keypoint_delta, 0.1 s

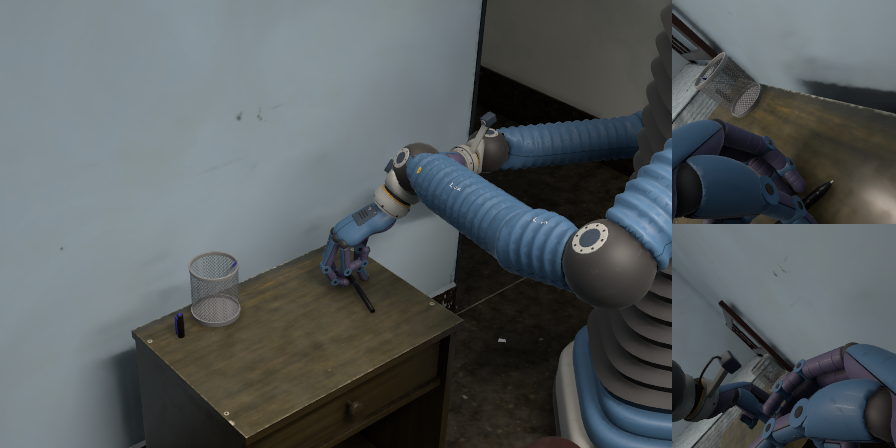R 187 977 1657, -17 -1 -98, -98 0 17, 24, tips 15 22 144, 24 61 142, 6 61 142, -9 32 70. L 54 1069 1520, -2 100 5, 94 0 34, 24, tips 15 -21 144, 24 -60 142, 6 -61 142, -9 -32 67. Camera 1560, 1 54 84, 100 -2 0

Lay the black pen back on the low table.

R500500500504500499496500500t500499500i500500501m500500500r500500500 L500501500505499502496499499t500502500i500500499m500500500r500500502
